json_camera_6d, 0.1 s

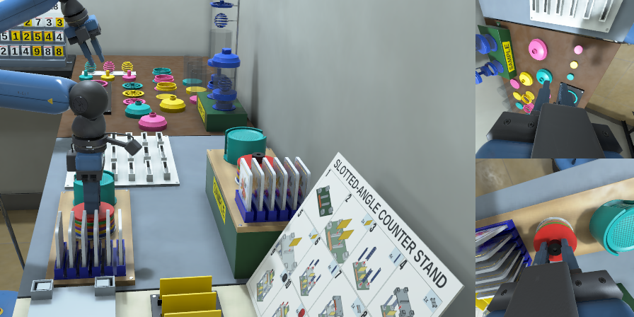R -300 94 1268, -5 93 36, -13 -37 92, 27. L -425 -299 1846, 29 80 53, -94 34 0, 22. Base. Camera 630, 5 -93 -37
{"right": {"position": [-0.300, 0.094, 1.268], "rotation": [-0.990, -0.002, -0.138, -0.127, -0.368, 0.921], "gripper": 0.027}, "left": {"position": [-0.425, -0.299, 1.846], "rotation": [0.180, 0.501, -0.846, -0.941, 0.338, 0.000], "gripper": 0.022}, "base": [0.000, 0.000, 0.000]}

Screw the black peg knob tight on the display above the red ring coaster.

{"right": {"position": [-0.300, 0.094, 1.268], "rotation": [-0.992, -0.006, -0.127, -0.116, -0.369, 0.922], "gripper": 0.044}, "left": {"position": [-0.425, -0.299, 1.846], "rotation": [0.180, 0.501, -0.847, -0.941, 0.339, 0.000], "gripper": 0.022}, "base": [0.000, 0.000, 0.000]}
